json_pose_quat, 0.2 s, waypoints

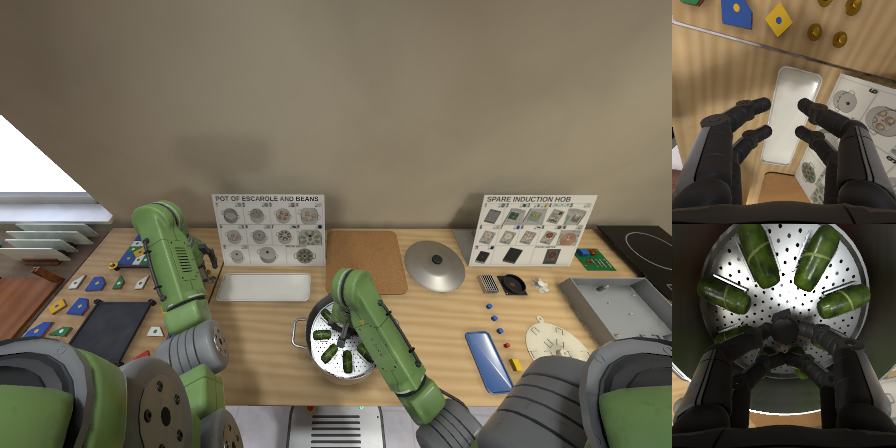R 315 -36 127, 0 0 -100, 28 96 0, 23, tips 18 -18 146, 18 21 146, -18 6 141, -18 -4 140. L 453 406 191, 0 0 -100, 98 21 0, 29, tips 19 22 146, 18 -23 146, -18 -22 146, -18 22 146. Base. Head 0 49. Camera 111 1 827, 65 0 -76, 0 -100 0
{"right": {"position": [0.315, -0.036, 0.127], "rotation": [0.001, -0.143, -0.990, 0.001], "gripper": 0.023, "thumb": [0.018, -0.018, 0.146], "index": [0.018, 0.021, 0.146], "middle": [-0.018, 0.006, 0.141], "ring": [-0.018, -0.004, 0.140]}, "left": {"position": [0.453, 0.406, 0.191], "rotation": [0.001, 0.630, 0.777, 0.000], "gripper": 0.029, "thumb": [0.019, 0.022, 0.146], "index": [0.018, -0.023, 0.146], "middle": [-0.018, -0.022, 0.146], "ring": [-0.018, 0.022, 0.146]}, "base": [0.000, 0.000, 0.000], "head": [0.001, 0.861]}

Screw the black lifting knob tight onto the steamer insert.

{"right": {"position": [0.315, -0.036, 0.124], "rotation": [0.002, -0.144, -0.990, 0.001], "gripper": 0.008, "thumb": [0.018, 0.014, 0.128], "index": [0.017, -0.025, 0.117], "middle": [-0.018, -0.022, 0.122], "ring": [-0.018, 0.023, 0.122]}, "left": {"index": [0.018, -0.022, 0.146], "ring": [-0.018, 0.021, 0.146]}, "head": [-0.002, 0.861]}
